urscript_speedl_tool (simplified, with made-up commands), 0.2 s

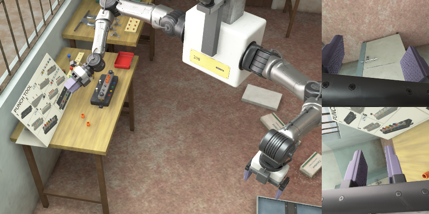R -404 1253 1407, -69 44 -57, 20 88 42, 32. L 332 991 694, 0 100 0, 78 0 -62, 94. Base. Camera 1428, 2 70 72, 100 -2 0

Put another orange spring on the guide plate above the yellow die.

right: speedl(in_tool([0.015, 0.053, 0.073, -0.60, 0.45, -0.01]), a=5)
right: rq_move(169)
left: speedl(in_tool([0.000, 0.000, 0.000, 0.00, 0.00, 0.00]), a=5)
left: rq_move(0)
set_base([0.000, 0.000, 0.00])
